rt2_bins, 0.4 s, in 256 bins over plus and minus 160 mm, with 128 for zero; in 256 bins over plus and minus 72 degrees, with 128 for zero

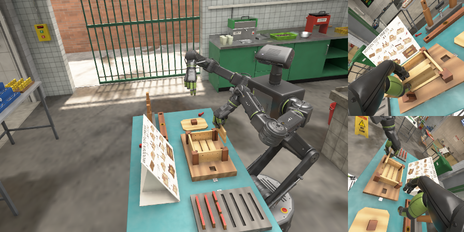R 402 -273 306, 0 0 -100, 50 87 0, 46, tips 15 16 124, 24 77 125, 6 77 125, -10 40 66, -21 39 59. L 384 16 207, 0 1 -100, -97 26 0, 5, tips 15 -37 124, 24 -57 125, 6 -57 125, -10 -43 56, -22 -42 51. Base. Camera 997 945 903, -30 -82 -49, -92 38 -6

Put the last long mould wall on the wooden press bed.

0 128 129 128 128 128 128 132 128 128 128 128 128 128 128 128 128 128 128 128 128 128 128 124 120 114 128 128 128 255 128 128 128 128 128 128 128 128 128 128 128 128 128 128 128 128 128 128
